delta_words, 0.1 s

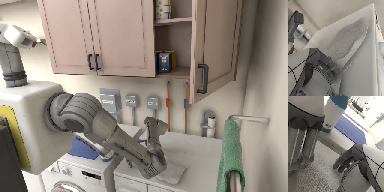R -44 735 1016, -5 100 2, -90 -5 44, 59, tips 12 12 133, 25 87 135, 6 87 136, -11 87 131. L -86 727 891, 6 100 2, -96 6 -27, 46, tips 13 -20 134, 25 -81 135, 6 -82 135, -12 -83 132. Camera 754, -2 32 95, 100 5 0

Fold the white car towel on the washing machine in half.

R left 3 down 1 away 1 tipaway 0 close 6t501506501i500501500m500500500r500500500 L left 2 down 1 tipaway 0 close 1t500500500i500500500m500500500r500499499
